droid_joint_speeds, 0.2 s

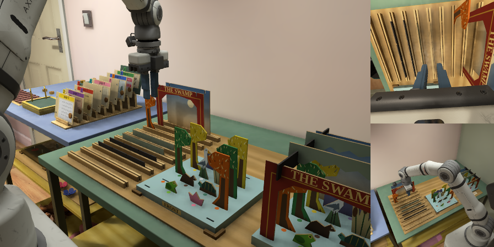R joints -28 37 85 0 58 -64, 591 289 176, 0 1 -100, 100 3 0, 19. Torso joints 475. Base. Camera 21 -421 411, 67 66 -34, 70 -71 -1

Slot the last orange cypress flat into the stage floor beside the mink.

[-0.26, 0.53, -0.94, -0.03, 0.41, 0.27, 0.83, 0.000, 0.000, 0.000, 0.00]
